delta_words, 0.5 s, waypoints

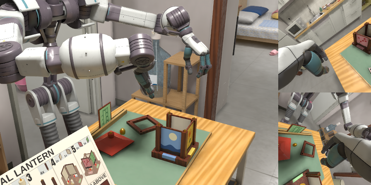R 37 508 1127, 34 93 11, -19 -4 98, 18, tips 21 39 153, 34 77 155, 9 77 155. L 246 503 1327, -1 100 1, -80 -1 61, 26, tips 21 -35 153, 33 -81 155, 9 -81 154. Base. Camera 734, 0 41 91, 100 1 0

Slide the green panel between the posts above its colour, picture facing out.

R left 133 down 36 away 61 ccw 33 tipleft 1t500500500i500500500m500500500 L up 1 open 1t500500500i500500500m500500500 B500500500
